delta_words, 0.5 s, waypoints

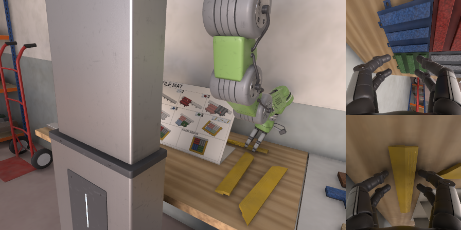R 400 426 941, -25 96 16, -55 0 -84, 61, tips 19 -39 147, 18 39 146, -18 39 146, -18 -38 146. L -271 321 1135, -8 92 39, -72 22 -66, 54, tips 18 35 146, 18 -35 146, -18 -35 146, -18 35 146. Base. Camera 1227, 2 31 95, 100 -6 0

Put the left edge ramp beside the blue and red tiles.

R down 1 tipaway 0 close 26t500515500i500487500m500486500r500514500 L right 0 open 1t500500500i500500500m500500500r500500500 B500500500
